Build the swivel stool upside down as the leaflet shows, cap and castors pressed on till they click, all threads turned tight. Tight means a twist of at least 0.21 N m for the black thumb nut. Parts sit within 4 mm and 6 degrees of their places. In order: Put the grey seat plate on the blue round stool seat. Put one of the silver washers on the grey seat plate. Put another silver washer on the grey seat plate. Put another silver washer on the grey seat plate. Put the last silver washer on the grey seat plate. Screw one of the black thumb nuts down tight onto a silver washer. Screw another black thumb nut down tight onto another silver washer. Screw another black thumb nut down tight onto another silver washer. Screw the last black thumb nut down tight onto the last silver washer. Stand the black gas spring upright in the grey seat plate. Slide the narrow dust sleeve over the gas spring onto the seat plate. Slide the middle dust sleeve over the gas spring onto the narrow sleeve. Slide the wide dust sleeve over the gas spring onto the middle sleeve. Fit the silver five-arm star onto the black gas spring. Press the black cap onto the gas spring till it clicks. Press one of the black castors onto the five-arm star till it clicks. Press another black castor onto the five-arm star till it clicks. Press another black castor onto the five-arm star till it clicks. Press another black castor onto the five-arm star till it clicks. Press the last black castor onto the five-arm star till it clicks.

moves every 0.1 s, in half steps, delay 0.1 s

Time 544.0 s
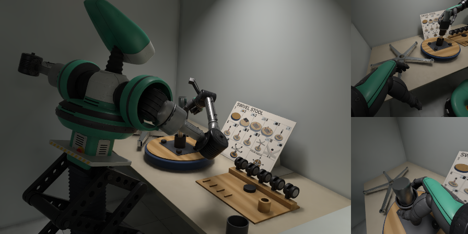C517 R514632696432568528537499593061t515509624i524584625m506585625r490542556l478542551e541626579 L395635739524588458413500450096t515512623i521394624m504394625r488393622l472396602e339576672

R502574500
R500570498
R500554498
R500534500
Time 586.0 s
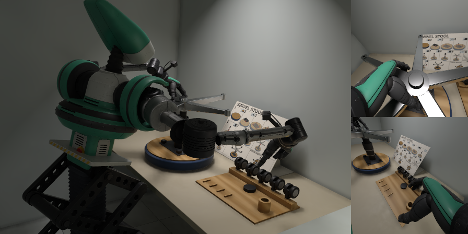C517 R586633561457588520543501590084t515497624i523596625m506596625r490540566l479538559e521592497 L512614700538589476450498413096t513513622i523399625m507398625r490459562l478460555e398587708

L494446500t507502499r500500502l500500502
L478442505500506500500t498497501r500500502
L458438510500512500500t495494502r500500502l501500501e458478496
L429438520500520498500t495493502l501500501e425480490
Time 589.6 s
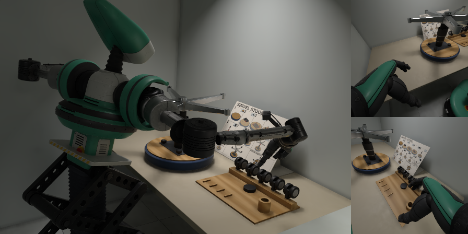C517 R586633561457588520543501590084t515497624i523596625m506596625r490540566l479538559e521591497 L396633739524588458413500450093t515507624i524399625m506399625r490460566l479461559e337582670

R500468498e500448494 L498470500502500498500e498464500
R500456498500500498500e500432494 L498456500e496448500
R500444500502500498500e500428494 L498446498e496442500
R498450498e502434496 L498450498e496448502
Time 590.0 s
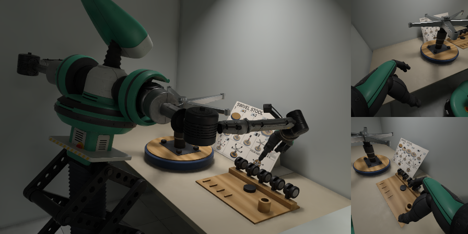C517 R586625561458588520543500590084t515497624i523596625m506596625r490540566l479538559e521582497 L396625739525588459413501450093t515507624i524399625m506399625r490460566l479461559e337576670

R500454500e502440496 L500454500e496450502
R502454502e502440496 L502454500e498448502
R500460500e502444498 L500460500e498450502
R500462500e502448498 L500462500e498454502
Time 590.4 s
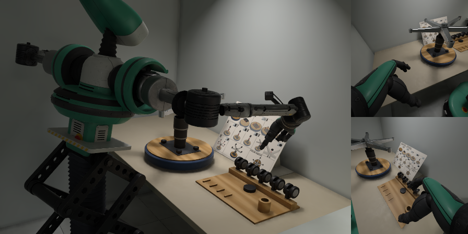C517 R586615561457588521543500590084t515497624i523596625m506596625r490540566l479538559e521569496 L396615739524588459413501450093t515507624i524399625m506399625r490460566l479461559e336565670

R500458500e502446498 L500458500e498452502
R500454500e502444498 L500456500e498450502
R500456500e502444498 L500456500e500450502
R502460500e502448500 L500460500e500454502
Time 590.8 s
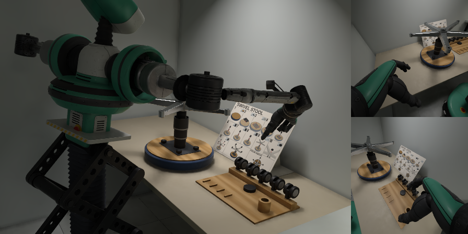C517 R586606561457588521543500590084t515497624i523596625m506596625r490540566l479538559e522558495 L396606739525588459413501450093t515507624i524399625m506399625r490460566l479461559e336555671

R502466500498500500500e502454500 L500466500e500460502
R500468502e502456500 L500468502e500462504
R500474502e502452500 L500474502500500502500e502458506
R500486500e504464502 Le504470506
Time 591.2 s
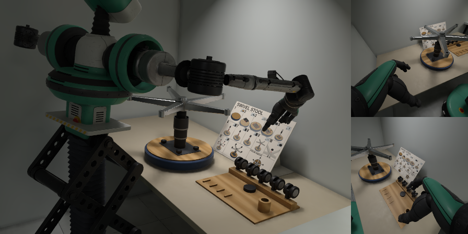C517 R586599561457588520543500590084t515497624i523596625m506596625r490540566l479538559e522547495 L396599739524588459413501450093t515507624i524399625m506399625r490460566l479461559e336546671

hold
hold
L502496502500500500500
hold
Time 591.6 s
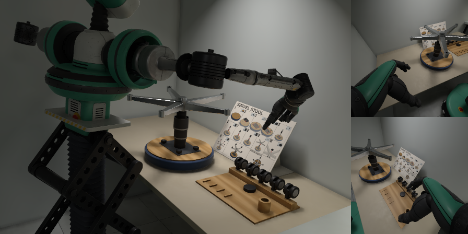C517 R586598561457588520543500590084t515497624i523596625m506596625r490540566l479538559e523543496 L396598739524588458413500450093t515507624i524399625m506399625r490460566l479461559e336542672

hold
B501502506
B505506520
B509511538
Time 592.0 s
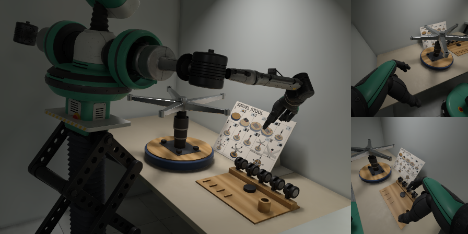C517 R586598563457588520542500591084t515497624i523596625m506596625r490540566l479538559e523543496 L394598739524588459414500449093t515507624i524399625m506399625r490460566l479461559e336542672

L498502506 B512515552
R498498508498500500500 B514517560
B514517559
B511514551
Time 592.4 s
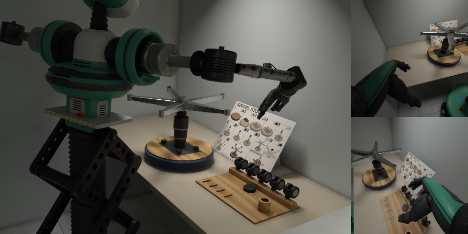C517 R586598597454588513528501596084t515497624i523596625m506596625r490540566l479538559e533543518 L369598741530588463423500437093t515507624i524399625m506399625r490460566l479461559e323542665

B508510536
B504505517
R504500494
hold
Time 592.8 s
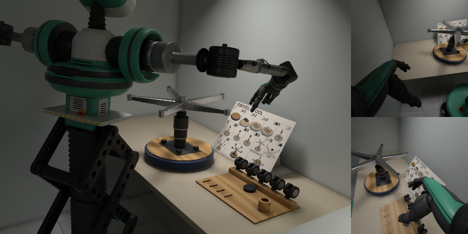C517 R583598614454588508519501598084t515497624i523596625m506596625r490540566l479538559e538543535 L355598740533588465428500430093t515507624i524399625m506399625r490460566l479461559e314542659

hold
hold
hold
R511490511t500506500i500495500m500495500
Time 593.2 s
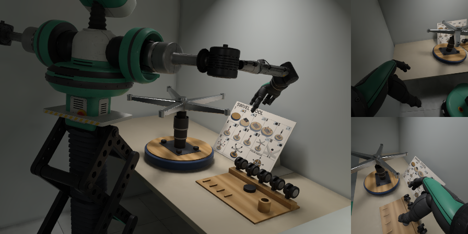C517 R584598614453588509520501598084t515497624i523596625m506596625r490540566l479538559e538543535 L355598739533588466428500430093t515507624i524399625m506399625r490460566l479461559e314542659

R527480521
R550468538t500506500i500495500m500495500
R567462549500502500500t499505500i500495500m500495500
R562470541496516500500t500506500i500497500m500497499r500500499l500501500
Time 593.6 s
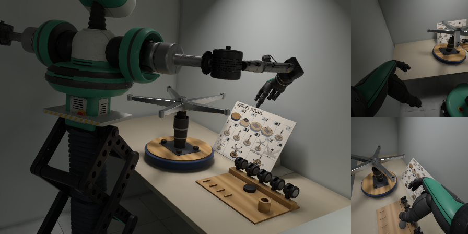C517 R591593619453588509520501598072t516504624i523590625m506590625r490540566l479538559e542545541 L355598739533588466428500430093t515507624i524399625m506399625r490460566l479461559e314542659

R545484522490532499500t500502500m500498500r501500500
R524494505488546497500i500499500r501500500l500500501
R510498497486552495500r500500501
R506500494486554497500r499500500
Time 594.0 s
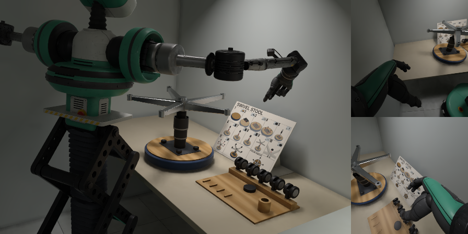C517 R600591624457589514544507590066t515507624i523588625m506588625r491540566l479539560e545546546 L355598739533588465428500430093t515507624i524399625m506399625r490460566l479461559e314542659

R504502496486554497500
R502502498486554497500
R500502500486554497500
R500504498486554497500
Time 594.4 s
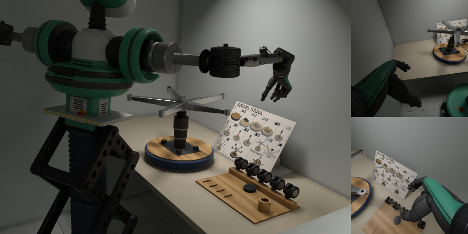C517 R601591623467592519575513565066t515507624i523587625m506588625r490540566l479539560e540543538 L355598739533588466428500430093t515507624i524399625m506399625r490460566l479461559e314542659

R500510498486554499500e493498490
R500532494486554499500
R499560490486554497500
R493596486484554497500
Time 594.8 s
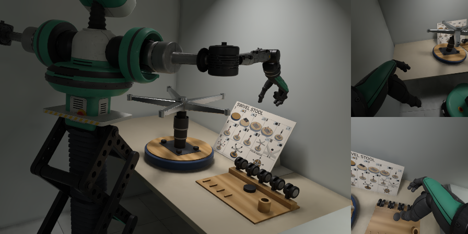C517 R601596623477595521594516530066t515507624i523587625m506588625r490540566l479539560e538541535 L355598739533588466428500430093t515507624i524399625m506399625r490460566l479461559e314542659

R485616487486552499500
R477626487486546499500
R473630487488542499500
R471628487488544497500
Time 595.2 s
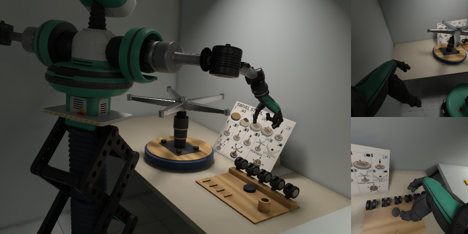C517 R598620619486598517599515494066t515507624i523587625m506588625r490540566l479539560e541543539 L355598739533588466428500430093t515507624i524399625m506399625r490460566l479461559e314542659

R471626489486548497500
R471624489486552497500
R471624489486554497500
R471622489484556497500
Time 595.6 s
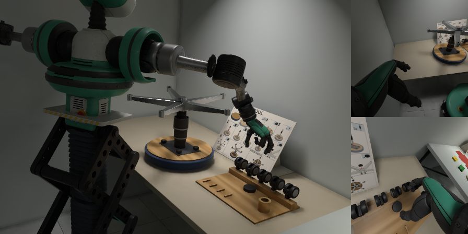C517 R592647617494599512591511459066t515507624i523587625m506588625r490540566l479539560e546552549 L355598739533588466428500430093t515507624i524399625m506399625r490460566l479461559e314542659

R472620491484554497500e508576586
R474612493486550497500e498572584
R478596495488544497500
R482572493492530498500
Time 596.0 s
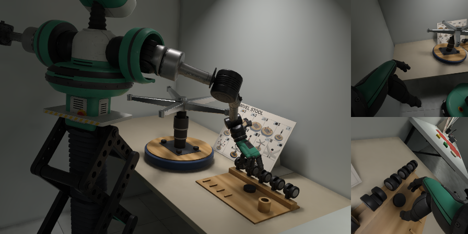C517 R587671615499600503569503428066t515507624i523587625m506588625r490540566l479539560e547568566 L355598739533588466428500430093t515507624i524399625m506399625r490460566l479461559e314542659

R490548497496516498500
R498522498
hold
hold
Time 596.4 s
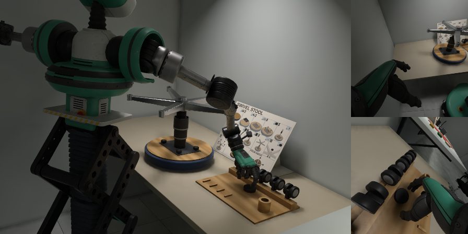C517 R585680614500600500561500421066t515507624i523587625m506588625r490540566l479539560e545576574 L355598739533588466428500430093t515507624i524399625m506399625r490460566l479461559e314542659

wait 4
R498500502
hold
hold
hold
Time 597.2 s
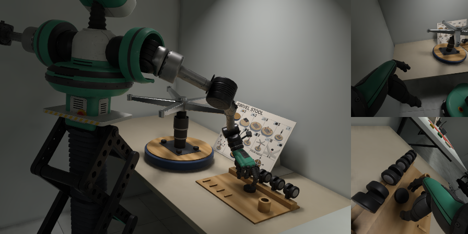C517 R585680614500600500561500421066t515507624i523587625m506588625r490540566l479539560e545576574 L355598739533588466428500430093t515507624i524399625m506399625r490460566l479461559e314542659

R510506497
R518514493
R522524493
R520528493
R512528497
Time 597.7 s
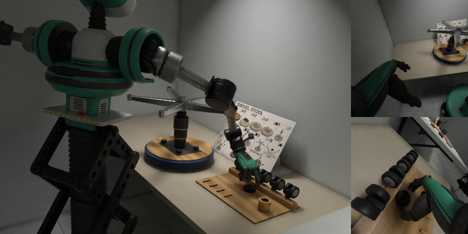C517 R588683613500600500561500421066t515507624i523587625m506588625r490540566l479539560e544578576 L355598739533588466428500430093t515507624i524399625m506399625r490460566l479461559e314542659

R504522498500500500500
R500512498
hold
hold
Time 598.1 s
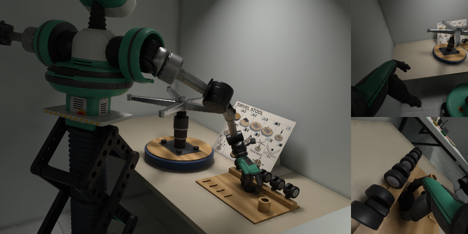C517 R589687613500600500561500421066t515507624i523587625m506587625r490540566l479539560e542581579 L355598739533588466428500430093t515507624i524399625m506399625r490460566l479461559e314542659

Rt500506500i500494500m500494500
Rt500512500i500489500m500489500
Rt500512500i500488500m500488500
Rt500511500i500488500m500488500
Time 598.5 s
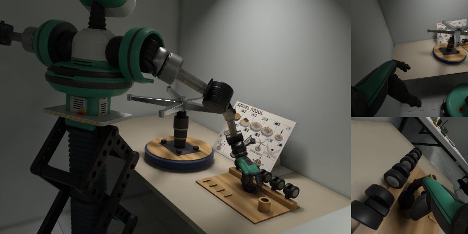C517 R589687613500600499561500421051t515514624i523579625m506580625r490540566l479539560e542581579 L355598739533588466428500430093t515507624i524399625m506399625r490460566l479461559e314542659

Rt500499500i500499500m500498500
R500502502t501513498i499495499m500496499r500500499l500501498
Rt502528494i499489498m500490497r500500497l501500497
Rt503537489i499483496m500485495l501500497
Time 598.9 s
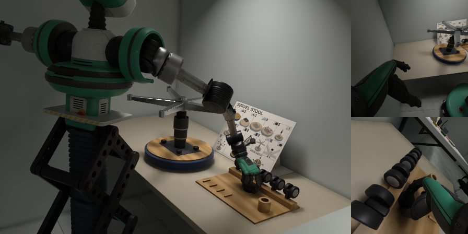C517 R589687613500600499561500421048t515515624i523578625m506577625r490540565l478539559e542581579 L355598739533588466428500430093t515507624i524399625m506399625r490460566l479461559e314542659

Rt503535490r500500497l501501497
Rt503536490i498479496m499482495r500500497l501501497
Rr500500497
Rr500500497l500500498
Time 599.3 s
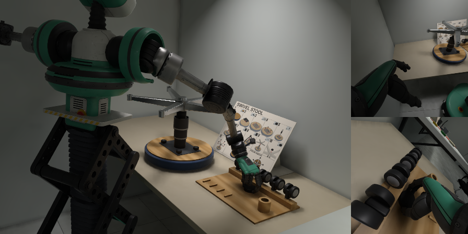C517 R589687613500600500561500421046t515517624i524578625m506577625r490540561l479540555e542581579 L355598739533588466428500430093t515507624i524399625m506399625r490460566l479461559e314542659

hold
R500492500t503536489r500501497l500500498
R500478500
R502454498
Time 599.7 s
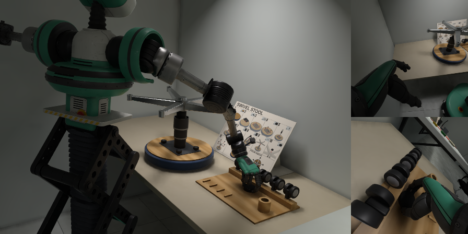C517 R589686613500600500561500421046t515516624i524577626m505576625r490540558l479540553e543581579 L355598739533588465428500430093t515507624i524399625m506399625r490460566l479461559e314542659

R504434494r500501499l500501499
R508412492
R511390489e519434449
R513374485r500501499l500501499e515428443
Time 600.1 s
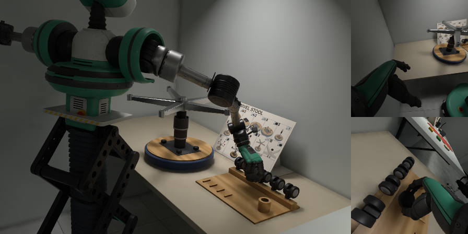C517 R590671612500600500561500421046t515516624i524577626m505576625r490541557l478541552e546573571 L355598739533588465428500430093t515507624i524399625m506399625r490460566l479461559e314542659

R515368485e507432442
R513368487
R511366489500498502500
R504368498
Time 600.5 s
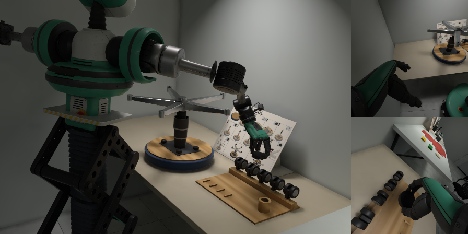C517 R593644609500600500561500421046t515516624i524577626m505576625r490542556l478542551e548559559 L355598739533588466428500430093t515507624i524399625m506399625r490460566l479461559e314542659

R493368510
R477380525498492502500
R464396540498478502500
R453416552500464500500
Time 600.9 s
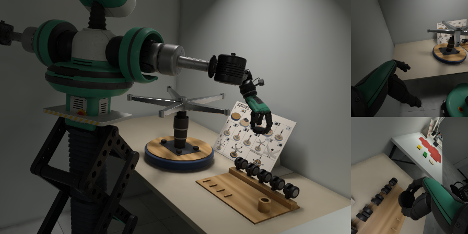C517 R591617612500600500564500424046t515516624i524577626m505576625r490542556l478542551e547551552 L355598739533588466428500430093t515507624i524399625m506399625r490460566l479461559e314542659

R443432563500452500500
R434448575500446500500
R422462586500444500500
R417470592500446500500
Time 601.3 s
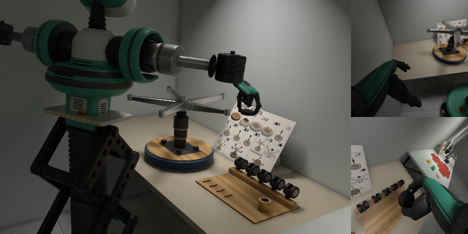C517 R578604626500600500587500450046t515516624i524577626m505576625r490542556l478542551e547550552 L355598739533588466428500430093t515507624i524399625m506399625r490460566l479461559e314542659

R413476597500446502500e513512555
R411480599500446502500e513510561
R411480597500446500500
R411482597500450500500
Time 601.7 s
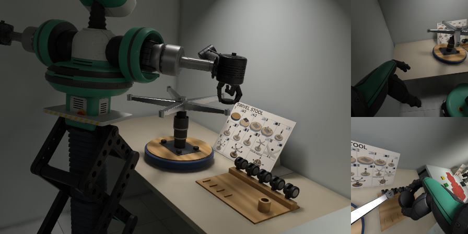C517 R559599646500600499599500488046t515516624i524577626m505576625r490542556l478542551e550552563 L355598739533588466428500430093t515507624i524399625m506399625r490460566l479461559e314542659

R411480597502452500500
R411482597502454502500
R411484597500456502500e495506590
R413490595500456500500e489500591
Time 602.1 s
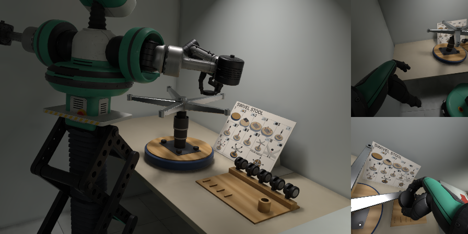C517 R540595666500600499598500522046t515516624i524577626m505576625r490542556l478542551e550556580 L355598739533588466428500430093t515507624i524399625m506399625r490460566l479461559e314542659

R413498593502452500500
R424510578502452502500
R443524555502458502500
R464532532502470500500
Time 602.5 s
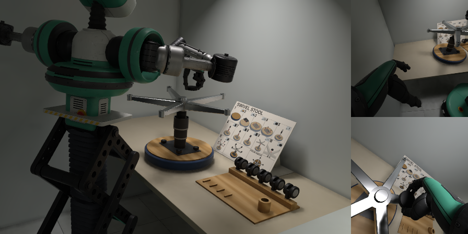C517 R523595684500600499584501553046t515516624i524577626m505576625r490542556l478542551e547557597 L355598739533588466428500430093t515507624i524399625m506399625r490460566l479461559e314542659

R481538513
R492530502
R498516498
hold
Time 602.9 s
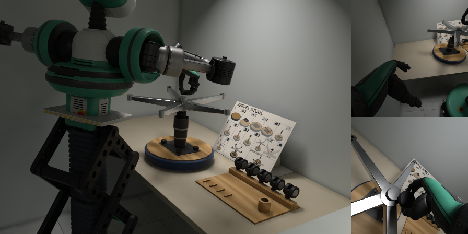C517 R519602687501600499579500561046t515516624i524577626m505576625r490542556l478542551e546560600 L355598739533588466428500430093t515507624i524399625m506399625r490460566l479461559e314542659

hold
hold
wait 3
R495502512
R487508525
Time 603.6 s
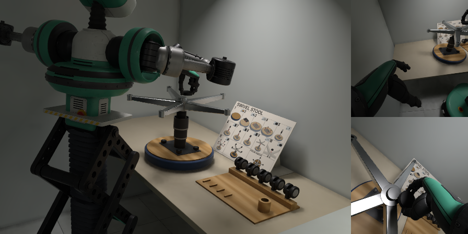C517 R519602687500600499579500561046t515516624i524577626m505576625r490542556l478542551e546560599 L355598739533588466428500430093t515507624i524399625m506399625r490460566l479461559e314542659

R480512537
R476516543502500498500
R482518533e486502533
R491516516
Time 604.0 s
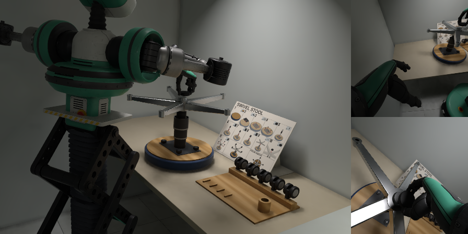C517 R515605694501600500579500561046t515516624i524577626m505576625r490542556l478542551e543562607 L355598739533588466428500430093t515507624i524399625m506399625r490460566l479461559e314542659

R498508504
hold
hold
hold
